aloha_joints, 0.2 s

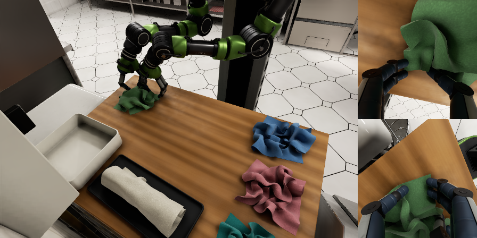R joints 18 -13 121 -8 -69 -169, 412 -347 17, -1 -1 -100, -87 48 1, 32, tips 0 -25 145, 12 24 146, -12 25 146. L joints -51 19 83 19 -68 149, 406 -236 18, 0 2 -100, 17 -98 -2, 33, tips 0 25 145, 12 -24 147, -12 -25 146. Torso joints 686. Base. Camera 960 251 600, -57 -39 -72, -50 87 -7
[-0.893, 0.333, 1.452, 0.335, -1.187, 2.609, 0.26, 0.000, 0.025, 0.145, 0.012, -0.024, 0.147, -0.012, -0.025, 0.146, 0.315, -0.235, 2.110, -0.144, -1.198, -2.953, 0.26, 0.000, -0.025, 0.145, 0.012, 0.024, 0.146, -0.012, 0.025, 0.146, 0.686, 0.000, 0.000, 0.000]

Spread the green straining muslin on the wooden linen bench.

[-0.893, 0.335, 1.445, 0.331, -1.189, 2.610, 0.12, 0.000, 0.014, 0.142, 0.012, -0.015, 0.144, -0.012, -0.017, 0.144, 0.315, -0.235, 2.101, -0.145, -1.195, -2.952, 0.09, 0.000, -0.013, 0.141, 0.012, 0.015, 0.144, -0.012, 0.015, 0.144, 0.685, 0.000, 0.000, 0.000]
